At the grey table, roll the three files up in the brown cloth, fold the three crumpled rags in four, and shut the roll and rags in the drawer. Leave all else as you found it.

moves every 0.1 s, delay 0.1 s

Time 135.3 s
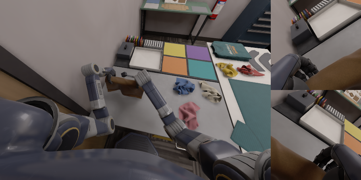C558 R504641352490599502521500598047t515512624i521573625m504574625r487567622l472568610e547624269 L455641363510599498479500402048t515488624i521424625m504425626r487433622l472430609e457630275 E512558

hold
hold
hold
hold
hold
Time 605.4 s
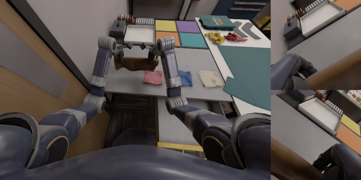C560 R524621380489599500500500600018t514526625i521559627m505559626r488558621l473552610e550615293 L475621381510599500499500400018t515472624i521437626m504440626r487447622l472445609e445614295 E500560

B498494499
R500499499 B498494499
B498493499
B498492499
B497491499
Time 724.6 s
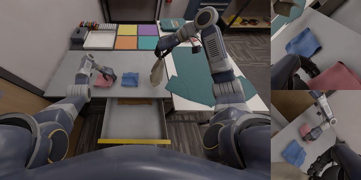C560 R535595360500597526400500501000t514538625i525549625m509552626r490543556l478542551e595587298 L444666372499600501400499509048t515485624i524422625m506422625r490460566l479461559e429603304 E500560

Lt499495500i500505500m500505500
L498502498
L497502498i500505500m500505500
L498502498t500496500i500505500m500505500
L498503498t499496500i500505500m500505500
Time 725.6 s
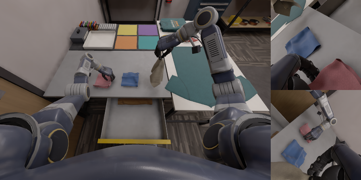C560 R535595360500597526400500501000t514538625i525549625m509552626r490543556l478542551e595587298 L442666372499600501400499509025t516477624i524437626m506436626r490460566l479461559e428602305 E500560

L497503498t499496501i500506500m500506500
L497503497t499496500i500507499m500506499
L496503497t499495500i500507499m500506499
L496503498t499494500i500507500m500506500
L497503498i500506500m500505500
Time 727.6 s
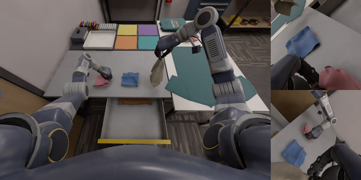C560 R535595360500597526400500501000t514538625i525549625m509552626r490543556l478542551e595587298 L439666373500600501400500509000t516466625i526453625m506452624r490459558l479460553e427600306 E500560

Li493511495m498512494r500499499l500499499
hold
L500499498i496514494r500499499l500499499
L499498498i500515493r499499499
L499496497t503471488
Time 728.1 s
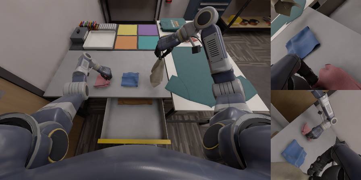C560 R535595360500597526400500501000t514538625i525549625m509552626r490543556l478542551e595587298 L439666373500600500400500509000t516466625i518451625m505454624r490458556l478458551e427600306 E500560

L499492497
L499489498500499500500i494512494
L499488498i494511495
L499488498
L499488498
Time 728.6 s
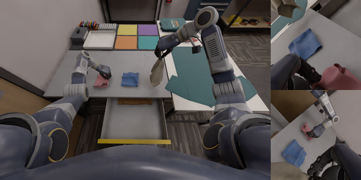C560 R535595360500597526400500501000t514538625i525549625m509552626r490543556l478542551e595587297 L439661372500600500400500509000t517466625i526453625m505453625r489458556l478458551e426602304 E500560

L498488498500499500500
L497487498
L497486498500499500500
L497485498
L496485498500499500500
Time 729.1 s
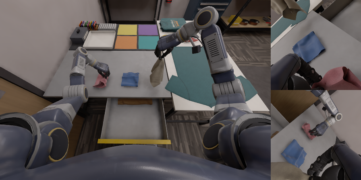C560 R535595360500597526400500501000t514538625i525549625m509552626r490543556l478542551e595587297 L437654372500600500400500507000t517466625i526453625m505453625r489458556l478458551e426603303 E500560

L496484498
L496484498499499500500
L496485498499498500500
L496484497
L497483496500499500500
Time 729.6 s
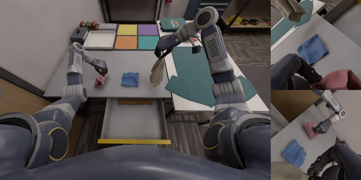C560 R535595360500597526400500501000t514538625i525549625m509552626r490543556l478542551e595587297 L435646371500600499400500504000t517466625i526453625m505453625r489458556l478458551e424602303 E500560

L498483496
L498483495500499500500
L498482495500498500500
L498483494
L499485495500499500500
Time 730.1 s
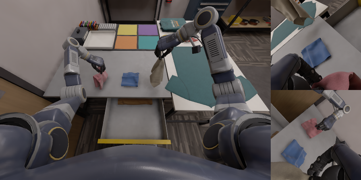C560 R535595360500597526400500501000t514538625i525549625m509552626r490543556l478542551e595587297 L434636369500600500400500502000t517466625i526453625m505453625r489458556l478458551e423603302 E500560

L499488496
L499492497
hold
hold
hold
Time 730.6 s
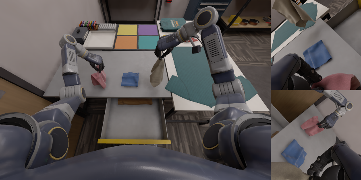C560 R535595360500597526400500501000t514538625i525549625m509552626r490543556l478542551e595587297 L433632368500600500400500501000t517466625i526453625m505453625r489458556l478458551e423603302 E500560

hold
hold
hold
hold
hold
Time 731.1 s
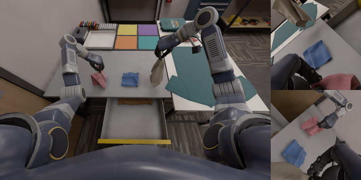C560 R535595360500597526400500501000t514538625i525549625m509552626r490543556l478542551e595587297 L433632368500600500400500501000t517466625i526453625m505453625r489458556l478458551e423603302 E500560

hold
hold
hold
hold
hold
hold
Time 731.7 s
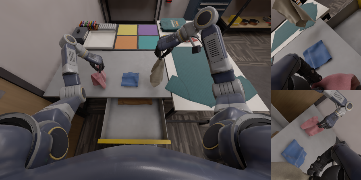C560 R535595360500597526400500501000t514538625i525549625m509552626r490543556l478542551e595587297 L433632368500600500400500501000t517466625i526453625m505453625r489458556l478458551e423603302 E500560

hold
L501499496
L502498493
L503497488
L504497483
L505496479
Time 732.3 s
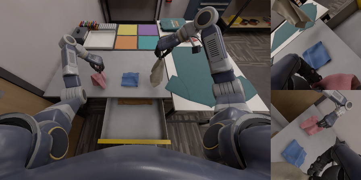C560 R535595360500597526400500501000t514538625i525549625m509552626r490543556l478542551e595587297 L434632365500600500400500501000t517466625i526453625m505453625r489458556l478458551e423605300 E500560

L505496477500499500500e497513485
L505496477e489511483
L506496477e486509482
L506496477e486508483
L506496476e487507483
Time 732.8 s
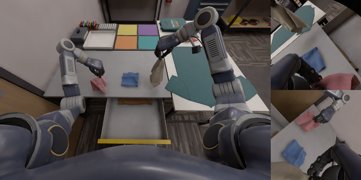C560 R535595360500597526400500501000t514538625i525549625m509552626r490543556l478542551e595587297 L437630354499600500400499500000t517466625i526453625m505453625r489458556l478458551e420613291 E500560

L507496476e489507483
L508496477e492506484
L510498477e496507485
L513499478e499508486
L515501478500500501500e502508487
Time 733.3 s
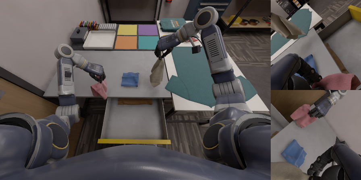C560 R535595360500597526400500501000t514538625i525549625m509552626r490543556l478542551e595587298 L441628341499600500400499500000t517466625i526453625m505453625r489458556l478458551e415617281 E500560

L517502479500500502500e501507487
L519502479500500502500e500506487
L519502478499500502500e499505488
L519502478499500502500e499504488
L519502479500500502500e499504488
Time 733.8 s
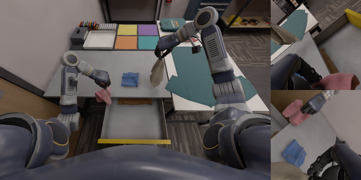C560 R535595360500597526400500501000t514538625i525549625m509552626r490543556l478542551e595587298 L451629329496600500400496500000t517466625i526453625m505453625r489458556l478458551e415621273 E500560

L519503479e499504489
L518503479500500501500e498503489
L518503479500500502500e498502490
L519503479500500502500e499502492
L520504481500500502500e498501494
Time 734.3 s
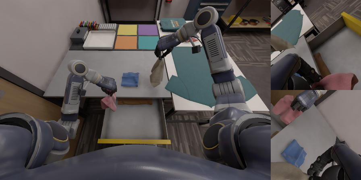C560 R535595360500597526400500501000t514538625i525549625m509552626r490543556l478542551e595587298 L461631318492600500400492500000t517466625i526453625m505453625r489458556l478458551e415623266 E500560

L519506484500500502500e497499496
L519509487500500502500e497499498
L519512490500500502500e502501499
L520514494500500502500e507502501
L520515496500500503500
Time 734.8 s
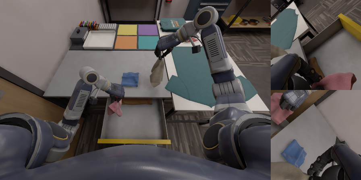C560 R535594360500597526400500501000t514538625i525549625m509552626r490543556l478542551e595587298 L472635310488599500401488500000t517466625i526453625m505453625r489458556l478458551e414624264 E500560

L520515496500500503500
L520516496500500503500
L520516496
L520515496500500502500
L520516496500500503500
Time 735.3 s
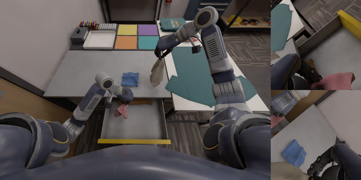C560 R535595360500597526400500501000t514538625i525549625m509552626r490543556l478542551e595587298 L483644309482598500402482500000t517466625i526453625m505453625r489458556l478458551e419626265 E500560

L520516496501500503500
L519515496501500502500
L517515497500500502500
L514515497500500502500e509502503
L512515498501500502500e509502500
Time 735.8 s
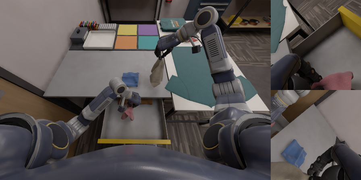C560 R535595360500597526400500501000t514538625i525549625m509552626r490543556l478542551e595587298 L493653307477597499403477501000t517466625i526453625m505453625r489458556l478458551e423626268 E500560

L510515498
L507515499500500501500
L505513499500500501500
L505511499500500501500
L504508499
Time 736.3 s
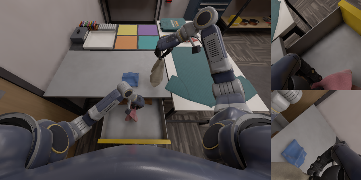C560 R535595360500597526400500501000t514538625i525549625m509552626r490543556l478542551e595587298 L498662307473596500404473501000t517466625i526453625m505453625r489458556l478458551e426627268 E500560

L502504500
L500502499501500500500
hold
hold
hold
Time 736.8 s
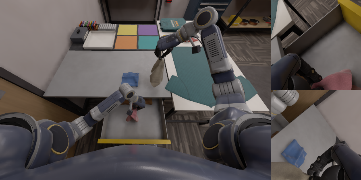C560 R535595360500597526400500501000t514538625i525549625m509552626r490543556l478542551e595587298 L500665307473596500404473500000t517466625i526453625m505453625r489458556l478458551e427627268 E500560

hold
hold
L499500500
hold
hold
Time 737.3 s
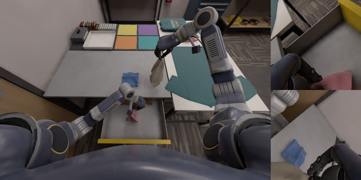C560 R535595360500597526400500501000t514538625i525549625m509552626r490543556l478542551e595587298 L500665307473596500404473500000t517466625i526453625m505453625r489458556l478458551e427627268 E500560

hold
hold
hold
hold
hold
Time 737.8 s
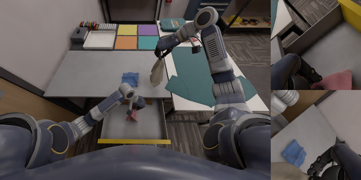C560 R535595360500597526400500501000t514538625i525549625m509552626r490543556l478542551e595587298 L499665307473596500404473500000t517466625i526453625m505453625r489458556l478458551e427627268 E500560

hold
hold
hold
hold
hold
